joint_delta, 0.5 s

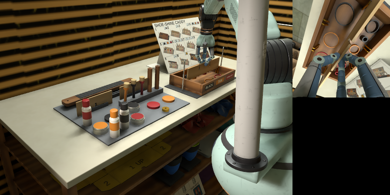R joints 43 50 63 4 62 -47, 447 -444 107, -3 -1 -100, 100 3 -3, 1, tips 0 -12 146, 5 4 145, -5 4 145. Torso joints 271. Base. Camera -279 709 527, 64 -64 -43, -70 -71 2

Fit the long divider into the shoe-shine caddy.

R499509503500487500517t500522487i477485481m523485481 B500500500
